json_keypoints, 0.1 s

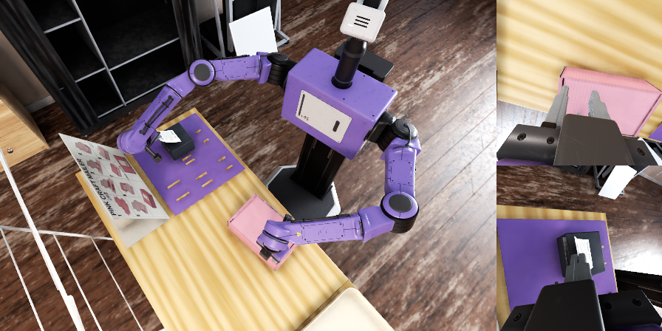R 501 -511 961, -59 -31 -74, -80 17 57, 0. L 580 131 949, 0 0 -100, -6 -100 0, 36. Base. Camera 841 223 2000, -39 -30 -87, -63 77 2
{"right": {"points": [572.4, -474.5, 1050.6, 509.3, -512.9, 955.5, 493.0, -509.5, 967.1]}, "left": {"points": [580.7, 131.6, 1068.6, 578.6, 103.5, 948.6, 582.2, 159.3, 948.5]}, "base": [0.0, 0.0, 0.000]}

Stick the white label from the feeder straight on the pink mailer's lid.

{"right": {"points": [570.9, -473.6, 1084.4, 507.7, -511.9, 989.3, 491.5, -508.6, 1000.9]}, "left": {"points": [579.6, 132.7, 1069.3, 577.7, 104.4, 949.4, 581.3, 160.3, 949.2]}}
